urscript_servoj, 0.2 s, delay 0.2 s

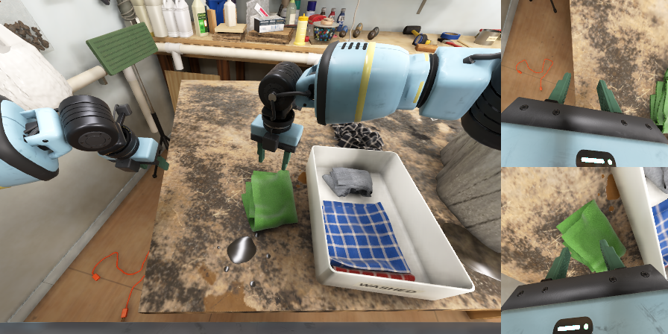R joints 130 16 -110 83 -75 77 -90, 546 -61 118, 3 -1 -100, -44 -90 0, 56. L joints 114 57 -91 115 69 -74 56, 539 262 111, 41 -4 -91, -8 -100 0, 50. Torso joints 425. Base. Head 0 47. Camera 184 0 484, 68 0 -73, 0 -100 0
servoj([2.2702, 0.2730, -1.9138, 1.4539, -1.3118, 1.3400, -1.5746]) # right
rq_move(125) # right
servoj([1.9978, 0.9925, -1.5943, 2.0035, 1.2114, -1.2991, 0.9806]) # left
rq_move(140) # left
set_torso([0.425])
set_base([0.000, 0.000, 0.0000])
set_head([-0.0004, 0.8208])

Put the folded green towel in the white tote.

servoj([2.2225, 0.2464, -1.8803, 1.3266, -1.3104, 1.3728, -1.9013]) # right
set_head([-0.0005, 0.8233])
